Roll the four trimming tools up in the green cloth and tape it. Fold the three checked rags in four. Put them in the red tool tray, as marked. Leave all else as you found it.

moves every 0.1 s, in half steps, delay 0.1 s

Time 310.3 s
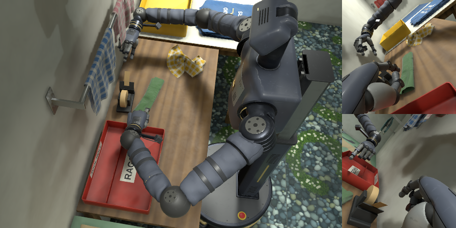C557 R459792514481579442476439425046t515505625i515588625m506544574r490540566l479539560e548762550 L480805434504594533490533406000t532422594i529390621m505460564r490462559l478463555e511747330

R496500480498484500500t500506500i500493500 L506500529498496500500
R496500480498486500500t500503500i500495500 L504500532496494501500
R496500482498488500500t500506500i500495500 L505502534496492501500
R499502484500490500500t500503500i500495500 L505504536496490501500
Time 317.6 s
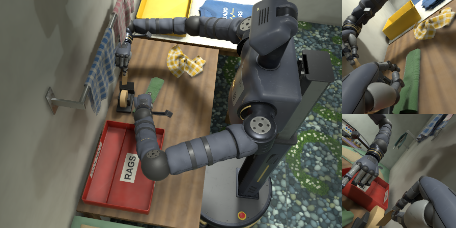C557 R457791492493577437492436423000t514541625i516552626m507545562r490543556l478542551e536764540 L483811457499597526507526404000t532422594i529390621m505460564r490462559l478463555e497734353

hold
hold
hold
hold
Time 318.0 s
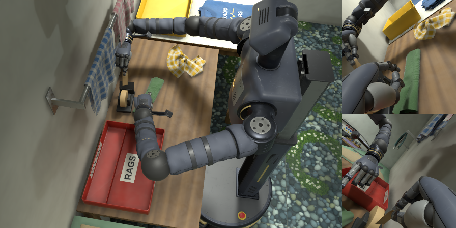C557 R457791492493577437492436423000t514540625i516552626m507545562r490543556l478542551e536764540 L483811457499597526507526404000t532422594i529390621m505460564r490462559l478463555e497734353

hold
hold
hold
hold
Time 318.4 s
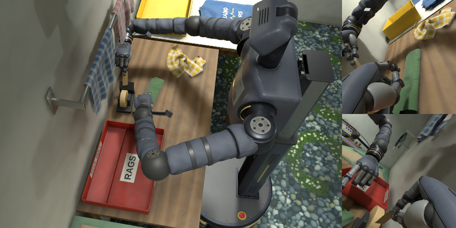C557 R457791492493577437492436423000t514540625i516552626m507545562r490543556l478542551e536764540 L483811457499597526507526404000t532422594i529390621m505460564r490462559l478463555e497734353

hold
hold
hold
hold
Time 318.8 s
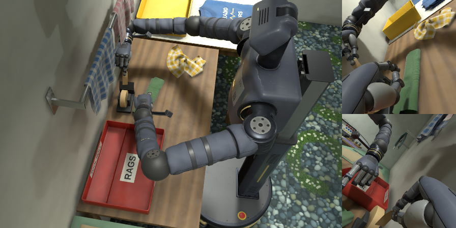C557 R457791492493577437492436423000t514541625i516552626m507545562r490543556l478542551e536764540 L483811457498597526507526404000t532422594i529390621m505460564r490462559l478463555e497734353

hold
hold
hold
hold
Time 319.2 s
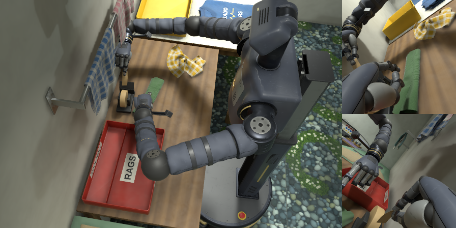C557 R457791492493577437492436423000t514541625i516552626m507545562r490543556l478542551e536764540 L483811457499597526507526404000t532422594i529390621m505460564r490462559l478463555e497734353

hold
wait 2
R504498501500504500500
R509496506500508500500
R517494515498514500500
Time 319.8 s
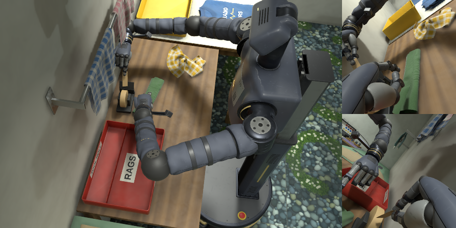C557 R457791491493577437491436423000t514541625i516552626m507545562r490543556l478542551e537764541 L483811457499597526507526404000t532422594i529390621m505460564r490462559l478463555e497734353

R524494520498520500500
R531494524498528500500e576504552
R534492526496532503500e587498554
R535492523496532503500
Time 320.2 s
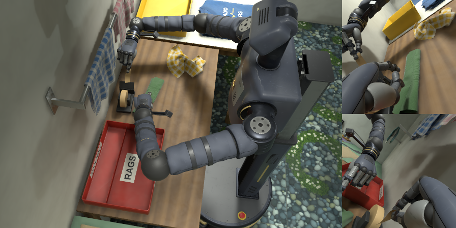C557 R461790495484577438480436426000t514540625i516552626m507545562r490543556l478542551e549765549 L483811457499597526507526404000t532422594i529390621m505460564r490462559l478463555e497734353

R534494518496532501500
R533498512496532501500
R532500506496532503500
R531500500496532503500
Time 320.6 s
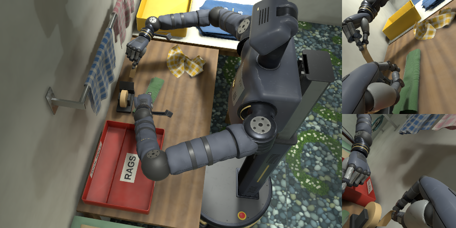C557 R468788500468575442464434434000t514540625i516552626m507545562r490543556l478542551e566764558 L483811457499597526507526404000t532422594i529390621m505460564r490462559l478463555e497734353

R530502496498532502500
R530506496498532502500
R531508494496532503500
R531510494497532505500
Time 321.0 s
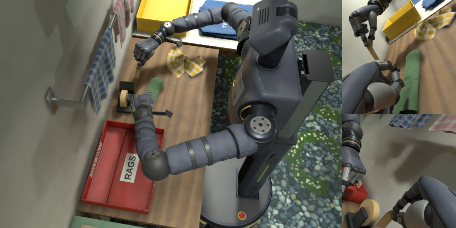C557 R474789500454573450451432445000t514540625i516552626m507545562r490543556l478542551e581761562 L483811457499597526507526404000t532422594i529390621m505460564r490462559l478463555e497734353

R529510494499534504500
R529512494498534502500
R529514494498532502500
R527518492499532504500
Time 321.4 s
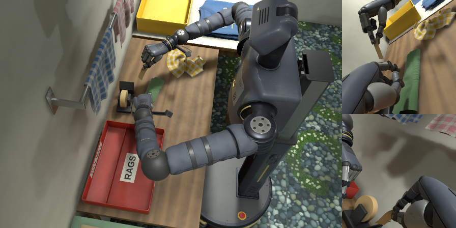C557 R480791499441571462441430460000t514540625i516552626m507545562r490543556l478542551e592761562 L483811457499597526507526404000t532422594i529390621m505460564r490462559l478463555e497734353

R525518493497532505500
R525518493496532503500
R523518493498532502500
R521518492499532504500
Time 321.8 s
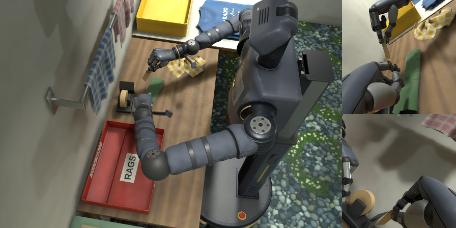C557 R485794498432569475435428476000t514540625i516553626m507545562r490543556l478542551e601767558 L483811457499597526507526404000t532422594i529390621m505460564r490462559l478463555e497734353

R518520490499532504500
R516522487501532504500
R515524483501532504500
R512528481501532506500
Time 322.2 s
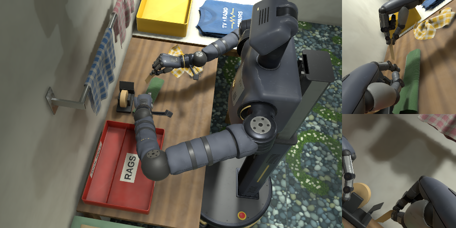C557 R490799496426567494434425494000t514540625i516552626m507545562r490543556l478542551e609781545 L483811457498597526507526404000t532422594i529390621m505460564r490462559l478463555e497734353

R512530477501532506500e534574395
R511530473501532506500e532568385
R509530474501532504500e522556389
R505530474501530504500e511540404
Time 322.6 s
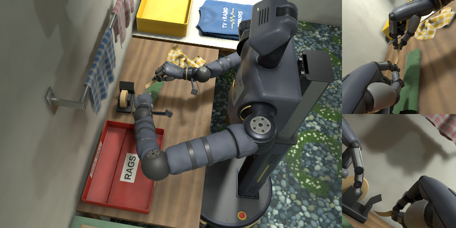C557 R492804493424564510437423507000t514541625i516552626m507545562r490543556l478542551e614792528 L483811457498597526507526404000t532422594i529390621m505460564r490462559l478463555e497734353

R503528477499526504500e504530422
R503518483499518504500e501518447
R502510489500510502500
R501504496
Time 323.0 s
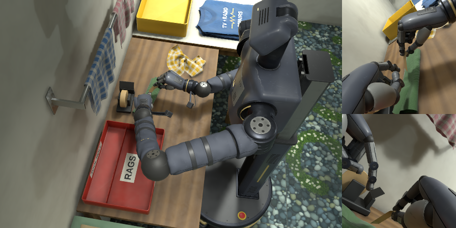C557 R493810489425562524441421519000t514541625i516552626m507545562r490543556l478542551e615799511 L483811457499597526507526404000t532422594i529390621m505460564r490462559l478463555e497734353

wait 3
R500500500
hold
hold
R498500500500506500500
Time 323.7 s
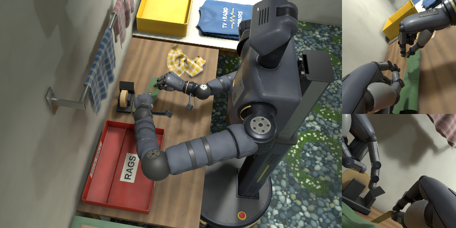C557 R493810488425561525442421520000t514541625i516552626m507545562r490543556l478542551e615799509 L483811457499597526507526404000t532422594i529390621m505460564r490462559l478463555e497734353

R494502501500512500500
R490502500500518502500
R488502500500524502500e474518460
R488504502500528502500e461518469
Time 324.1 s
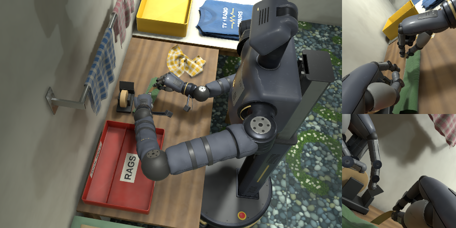C557 R492811489427561531444421524000t514541625i516552626m507545562r490543556l478542551e613801504 L483811457498597526507526404000t532422594i529390621m505460564r490462559l478463555e497734353

R488504502500528500500e454516477
R490502502500522500500e461512481
R492500500502516500500e471508488
Re485504495
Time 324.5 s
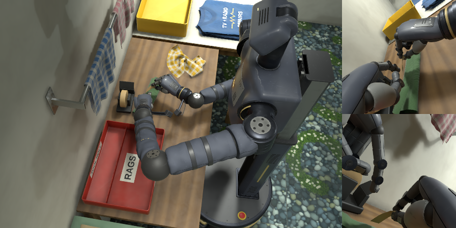C557 R490811490434560544450420534000t514541625i516552626m507545562r490543556l478542551e605804499 L483811457498597526507526404000t532422594i529390621m505460564r490462559l478463555e497734353

R500500500
hold
hold
hold
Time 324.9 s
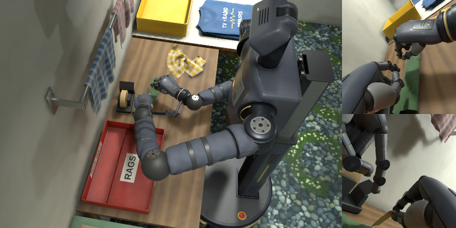C557 R489811490435560547451420535000t514541625i516552626m507545562r490543556l478542551e603805499 L483811457499597526507526404000t532422594i529390621m505460564r490462559l478463555e497734353

hold
hold
hold
hold
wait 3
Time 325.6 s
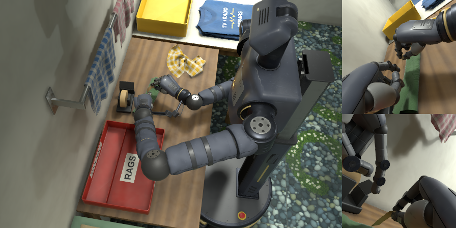C557 R489811490435560547451420535000t514541625i516552626m507545562r490543556l478542551e604805499 L483811457499597526507526404000t532422594i529390621m505460564r490462559l478463555e497734353

hold
hold
hold
hold
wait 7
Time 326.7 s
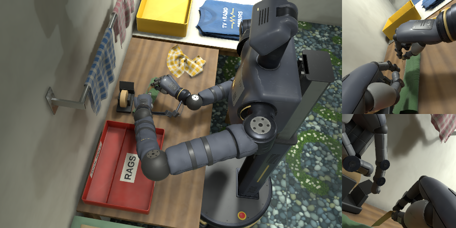C557 R489811490435560547451420535000t514541625i516552626m507545562r490543556l478542551e603805499 L483811457498597526507526404000t532422594i529390621m505460564r490462559l478463555e497734353

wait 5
R502500500e496500509
R504502499500500502500e495498517
R506506499501498504500
R508510498501496504500
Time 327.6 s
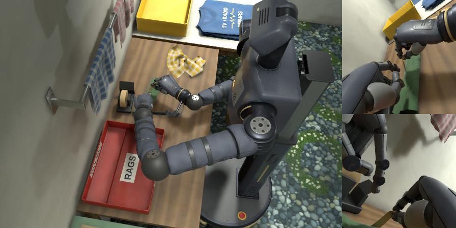C557 R490811489435560547452420535000t514541625i516552626m507545562r490543556l478542551e603804500 L483811457498597526507526404000t532422594i529390621m505460564r490462559l478463555e497734353

R511512496500496502500
R513514493502496502500
R513518493
R513518493
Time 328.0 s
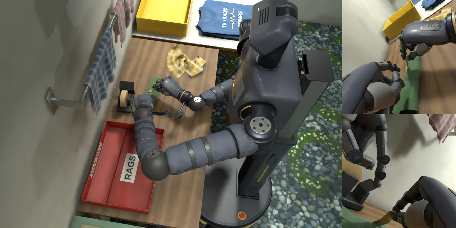C557 R492814488432558546452418532000t514541625i516552626m507545562r490543556l478542551e605804503 L483811457498597526507526404000t532422594i529390621m505460564r490462559l478463555e497734353

R511520496
R509520496
R505518497
R502516498
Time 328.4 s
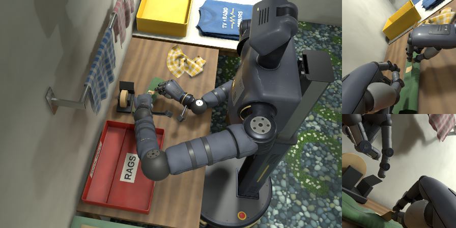C557 R494818487432557546452418532000t514541625i516552626m507545562r490543556l478542551e606803502 L483811457499597526507526404000t532422594i529390621m505460564r490462559l478463555e497734353

R500512498
R500508500
hold
hold
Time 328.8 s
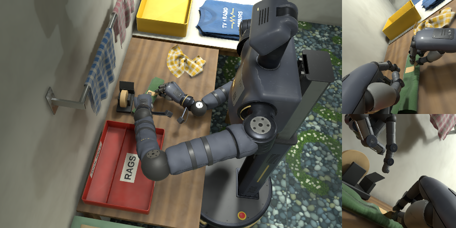C557 R494821487432558546452418532000t514541625i516552626m507545562r490543556l478542551e606803502 L483811457499597526507526404000t532422594i529390621m505460564r490462559l478463555e497734353

hold
hold
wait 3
L498500509
L496502519498502500500
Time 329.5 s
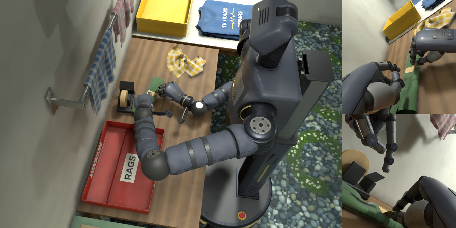C557 R494821487432558546452418532000t514541625i516552626m507545562r490543556l478542551e606803502 L483811458498597526507526404000t532422594i529390621m505460564r490462559l478463555e496734353

L490508533496504501500
L484514544494504501500
L486520550494506499500
L490524549494506499500
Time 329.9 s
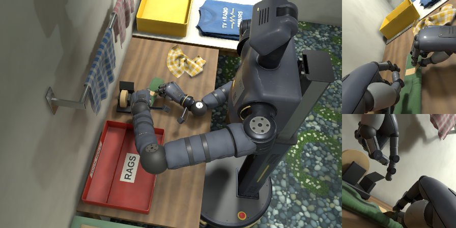C557 R494821487432558546452418532000t514541625i516552626m507545562r490543556l478542551e606803502 L481814465499597522504522403000t532422594i529390621m505460564r490462559l478463555e495736359

L494530540494506499500
L497532533494504501500
L501538526496502501500
L504538520
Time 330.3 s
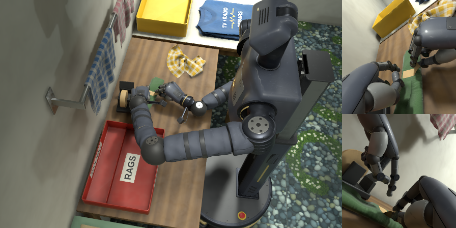C557 R494821487432558546452418532000t514541625i516552626m507545562r490543556l478542551e606803502 L480820473500598518501518402000t532422594i529390621m505460564r490462559l478463555e495743370

L502530512
L501520506500500502500
L502510502
hold
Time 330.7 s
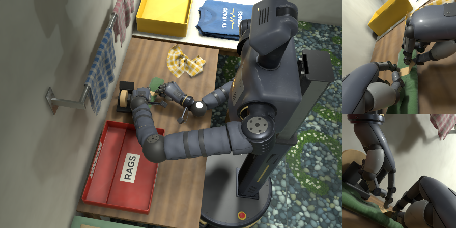C557 R494821487432558546452418532000t514541625i516552626m507545562r490543556l478542551e606803502 L480826475500598518500518402000t532422594i529390621m505460564r490462559l478463555e496748374

hold
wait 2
L500502500
L500504500
L500508500
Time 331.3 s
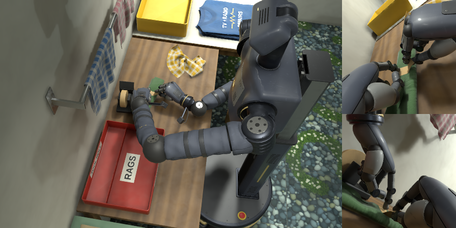C557 R494821487432558546452418532000t514541625i516552626m507545562r490543556l478542551e606803502 L480827475500598518500518402000t532422594i529390621m505460564r490462559l478463555e496748374

L500508500
L500508500
L500508500
L502510500
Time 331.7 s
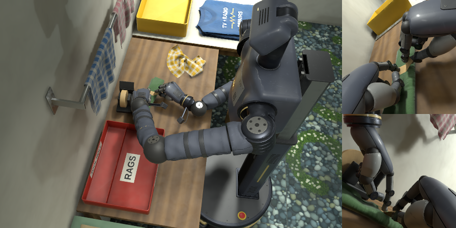C557 R494821487432558546452418532000t514541625i516552626m507545562r490543556l478542551e606803502 L480828475500598518500518402000t532422594i529390621m505460564r490462559l478463555e497750374

L502510500
hold
Li499502502
Li499503502
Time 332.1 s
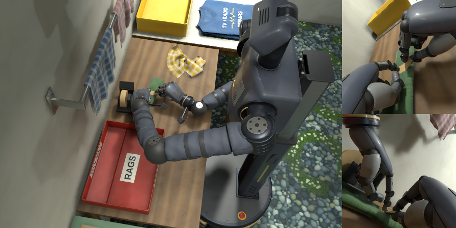C557 R494821487432558546452418532000t514541625i516552626m507545562r490543556l478542551e606803502 L480828475500598519500519402000t532422594i529388620m505460564r490462559l478463555e497751374

hold
Li499505502
Li500505502
Li500505502
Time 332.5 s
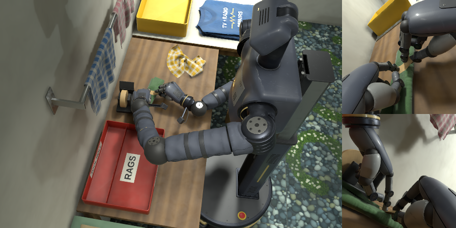C557 R494821487432558546452418532000t514541625i516552626m507545562r490543556l478542551e606803502 L481828475500598519500519402000t532422594i529388621m505460564r490462559l478463555e497751374

Li500506502
hold
Li499506502
L500500500500500500500i499506502
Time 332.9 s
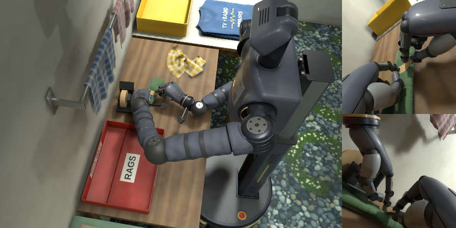C557 R494821487432558546452418532000t514541625i516552626m507545562r490543556l478542551e606803502 L481828476500598519500519402000t532422594i529389621m505460564r490462559l478463555e497751374

L500496498498500500500i499507502
L500492498494500499500
L502490498492500500500i500504501
L504492497i500501501
